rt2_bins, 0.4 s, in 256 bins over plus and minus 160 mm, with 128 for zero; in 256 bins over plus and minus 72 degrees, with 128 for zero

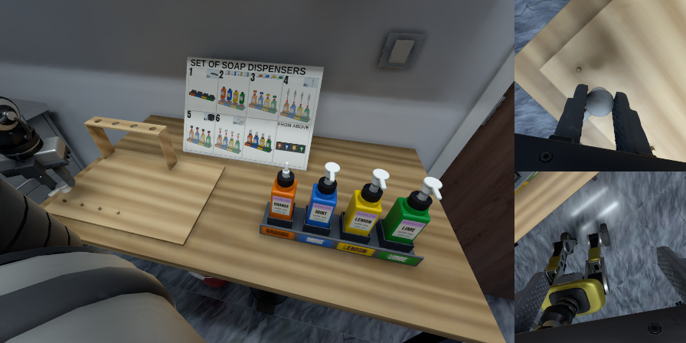R 309 -211 445, 0 0 -100, 0 -100 0, 110. L 128 667 81, 9 15 -98, 86 -51 0, 26. Base. Head 37 42. Camera 107 50 469, 59 45 -67, 60 -80 0

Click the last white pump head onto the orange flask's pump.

0 128 128 128 128 128 128 0 166 67 156 128 128 128 219 128 128 128 128 128
